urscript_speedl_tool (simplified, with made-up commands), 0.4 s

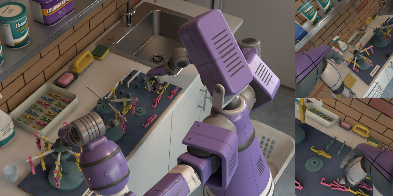R 40 1390 1554, -8 99 -15, -87 1 50, 20, tips 15 29 125, 24 64 125, 6 64 125, -10 40 66. L -197 1028 874, 0 100 0, 62 0 -78, 90, tips 15 6 124, 23 -99 125, 6 -99 125, -10 -40 66. Base. Camera 1477, 1 68 73, 100 -1 0

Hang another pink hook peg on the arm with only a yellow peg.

right: speedl(in_tool([-0.046, -0.022, 0.048, -0.03, -0.34, 0.04]), a=5)
right: rq_move(201)
right: set_thumb([0.000, 0.000, 0.000])
right: set_index([0.000, 0.000, 0.000])
right: set_middle([0.000, 0.000, 0.000])
right: set_ring([0.000, 0.000, 0.000])
left: speedl(in_tool([0.000, 0.000, 0.000, 0.00, 0.00, 0.00]), a=5)
left: rq_move(16)
left: set_thumb([0.000, 0.000, 0.000])
left: set_index([0.000, 0.000, 0.000])
left: set_middle([0.000, 0.000, 0.000])
left: set_ring([0.000, 0.000, 0.000])
set_base([0.000, 0.000, 0.000])
